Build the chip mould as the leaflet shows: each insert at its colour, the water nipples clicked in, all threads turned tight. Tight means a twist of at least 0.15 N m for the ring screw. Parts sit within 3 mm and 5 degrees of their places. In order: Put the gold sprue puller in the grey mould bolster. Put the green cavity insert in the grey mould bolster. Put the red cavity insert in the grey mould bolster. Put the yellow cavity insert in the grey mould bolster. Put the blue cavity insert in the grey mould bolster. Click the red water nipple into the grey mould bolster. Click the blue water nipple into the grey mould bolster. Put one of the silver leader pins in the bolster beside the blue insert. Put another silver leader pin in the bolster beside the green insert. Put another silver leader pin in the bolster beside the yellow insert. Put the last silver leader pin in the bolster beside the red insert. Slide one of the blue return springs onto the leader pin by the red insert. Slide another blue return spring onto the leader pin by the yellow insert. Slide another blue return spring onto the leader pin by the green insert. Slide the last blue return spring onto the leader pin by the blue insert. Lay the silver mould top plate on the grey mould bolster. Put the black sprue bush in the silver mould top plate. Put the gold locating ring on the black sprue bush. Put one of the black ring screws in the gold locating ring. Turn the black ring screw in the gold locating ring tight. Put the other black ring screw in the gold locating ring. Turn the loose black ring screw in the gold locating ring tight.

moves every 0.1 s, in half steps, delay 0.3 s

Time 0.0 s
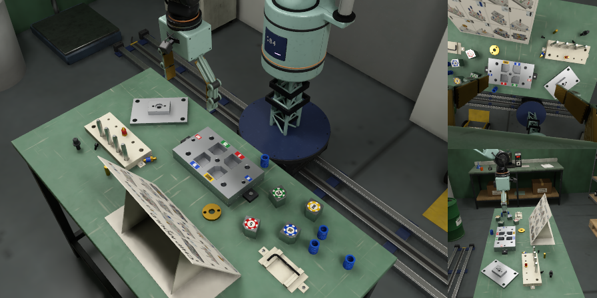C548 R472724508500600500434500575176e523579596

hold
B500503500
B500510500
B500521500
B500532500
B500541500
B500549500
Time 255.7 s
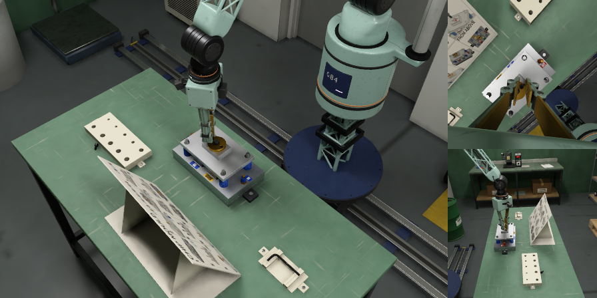C548 R483763504500600501507499600017e542588551

hold
R500502500498510500500
R500502500498520500482
R500502500498516500500
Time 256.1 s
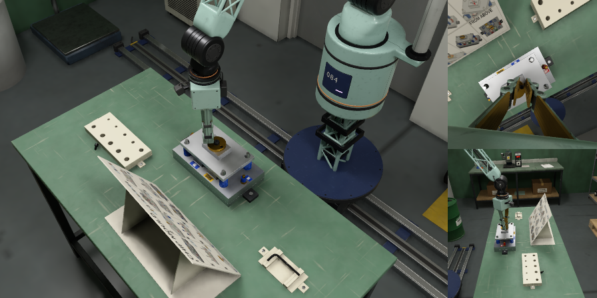C548 R483763504500600501495499600018e542588551

hold
hold
hold
hold
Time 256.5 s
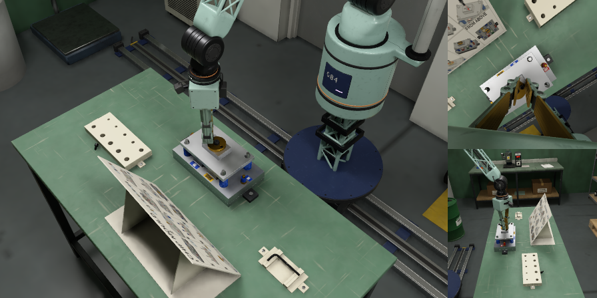C548 R483764504500600500504500600013e541588551

R500498500500506500500
R502498504500534500500
R503498506500566500500
R503498508500582500500
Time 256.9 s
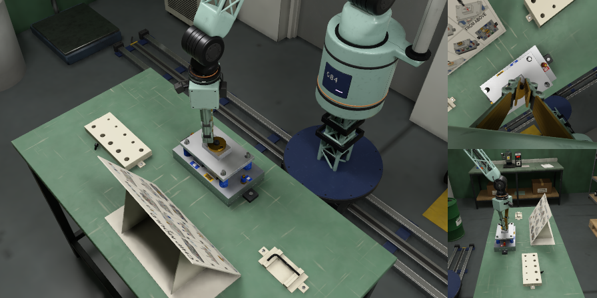C548 R483764504500600500506500600012e542588551

R505498508500584498500
R507498505500584500500
R507498505500586500500
R506498503500586500500
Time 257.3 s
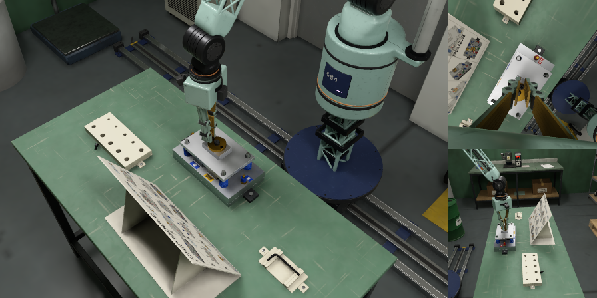C548 R484764505500600500555500583012e542587552

R506498503500584498500
R506498501500584498500
R506498499500580500510
R504498500500552500505
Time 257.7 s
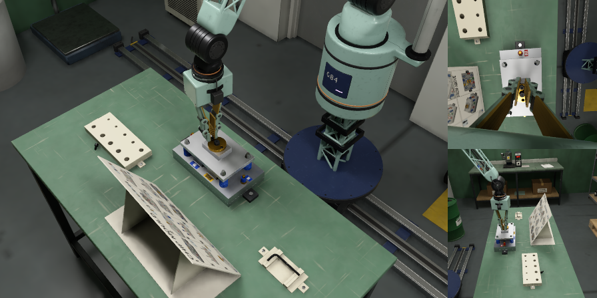C548 R485764507500600500593500536012e542587553

hold
hold
hold
hold
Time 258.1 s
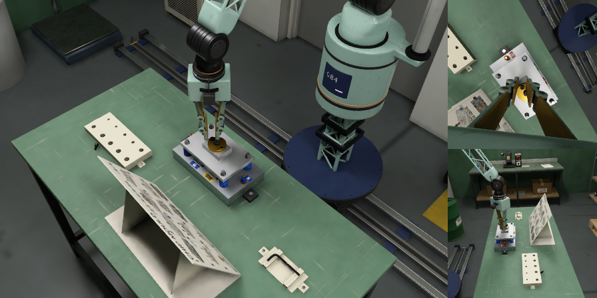C548 R486764507500600500600500498019e543586553

R500500500500494500500
R496500498500466500500
R494500499500434500500
R492500497500418500500
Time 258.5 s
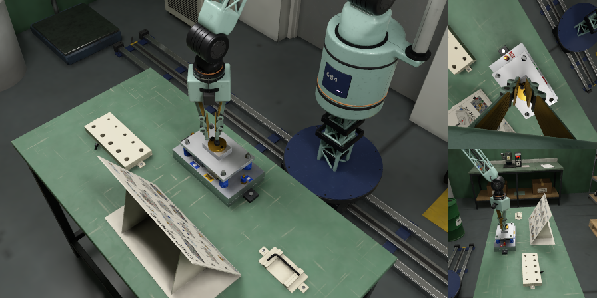C548 R486764507500600500600500500017e543586553

R492500497500416500500
R491500495500418500500
R493500495500418500500
R495500494500416500500
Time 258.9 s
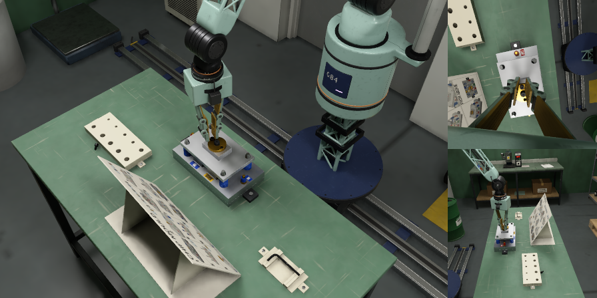C548 R484764506500600500582500558017e542587552

R497502494500416500500
R497502492500416500500
R497500492498422500500
R500500496498452500500
